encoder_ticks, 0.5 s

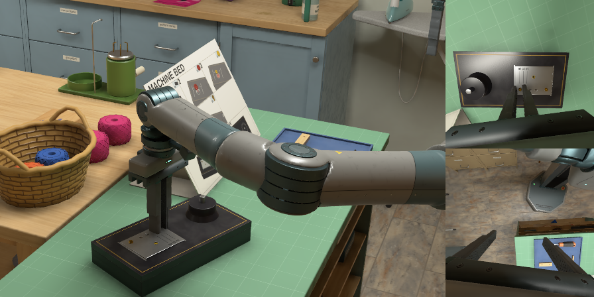R joints 150 62 -106 121 -46 108 -118, 363 -337 295, 0 0 -100, 0 100 0, 128. L joints 112 63 -108 82 -81 92 -164, 617 535 67, 0 0 -100, 3 100 0, 15. Torso joints 600. Base. Camera -193 1541 843, 50 -76 -42, -83 -56 3
3756,2753,845,3422,1521,3277,706,128,3318,2760,814,2976,1131,3095,180,15,600,0,0,2048

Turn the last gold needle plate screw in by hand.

3756,2753,845,3422,1520,3276,705,128,3328,2755,795,2972,1138,3089,890,15,600,0,0,2048
